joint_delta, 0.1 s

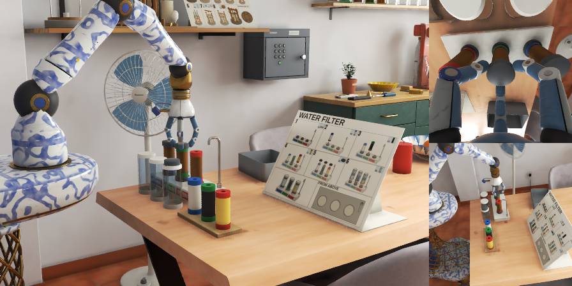R joints 15 37 21 97 -17 50 -33, 548 4 160, 0 0 -100, 69 73 0, 45, tips 0 -30 147, 26 16 147, -27 15 147. Torso joints 545. Base. Camera -535 -1350 519, 66 73 -20, 74 -67 0

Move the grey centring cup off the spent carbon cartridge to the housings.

R506480506497509523493483t500511496i486492494m515492494
